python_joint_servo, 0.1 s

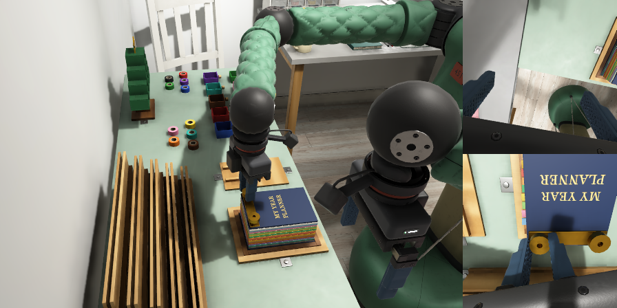R joints 91 10 -87 81 -90 93 63, 821 165 92, 1 0 -100, -14 99 0, 23. L joints 112 65 -96 99 -79 102 -150, 745 478 256, -1 0 -100, -8 -100 0, 110. Torso joints 525. Camera 1006 752 684, -19 -76 -62, -97 24 1
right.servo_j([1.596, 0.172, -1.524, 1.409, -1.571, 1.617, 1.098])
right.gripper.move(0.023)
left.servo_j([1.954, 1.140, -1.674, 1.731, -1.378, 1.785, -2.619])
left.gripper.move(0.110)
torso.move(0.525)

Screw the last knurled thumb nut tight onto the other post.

right.servo_j([1.595, 0.171, -1.522, 1.407, -1.563, 1.621, 1.316])
right.gripper.move(0.017)
